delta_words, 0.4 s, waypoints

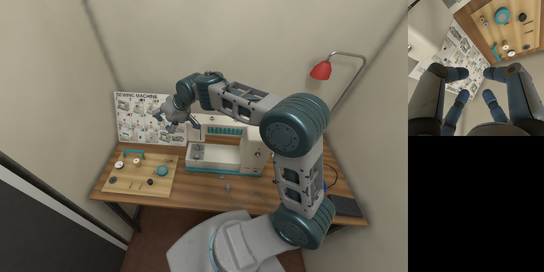R -148 482 538, -44 81 39, -90 -37 -24, 44, tips 0 -31 158, 31 0 158, 0 31 158, -31 0 158. Base. Head -26 47. Camera 1532, 0 73 68, 100 0 0

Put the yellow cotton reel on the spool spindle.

R left 126 down 80 near 10 tipnear 7 ccw 17 tipright 13 open 1t500501500i500500500m500500500r500500500 B500500500
